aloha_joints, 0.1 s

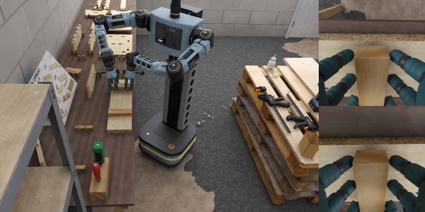R joints 76 60 -97 112 -96 72 13, 400 -214 70, -9 12 -99, -78 -62 0, 42, tips 19 -29 131, 19 29 131, -19 29 131, -19 -29 131. L joints 65 -4 -92 89 -120 83 133, 344 -144 69, 9 -11 -99, 78 63 0, 43, tips 19 29 131, 19 -30 131, -19 -30 131, -19 29 131. Torso joints 731. Base. Camera 1425 795 1105, -65 -41 -65, -57 82 5
[1.139, -0.074, -1.610, 1.549, -2.100, 1.449, 2.318, 0.38, 0.019, 0.029, 0.131, 0.019, -0.030, 0.131, -0.019, -0.030, 0.131, -0.019, 0.029, 0.131, 1.324, 1.049, -1.699, 1.955, -1.672, 1.264, 0.235, 0.38, 0.019, -0.029, 0.131, 0.019, 0.029, 0.131, -0.019, 0.029, 0.131, -0.019, -0.029, 0.131, 0.731, 0.000, 0.000, 0.000]

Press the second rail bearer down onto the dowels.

[1.139, -0.075, -1.611, 1.549, -2.100, 1.449, 2.319, 0.20, 0.019, 0.023, 0.131, 0.019, -0.026, 0.131, -0.019, -0.024, 0.131, -0.019, 0.024, 0.131, 1.324, 1.050, -1.699, 1.956, -1.672, 1.263, 0.235, 0.30, 0.019, -0.025, 0.131, 0.019, 0.024, 0.131, -0.019, 0.024, 0.131, -0.019, -0.025, 0.131, 0.731, 0.000, 0.000, 0.000]
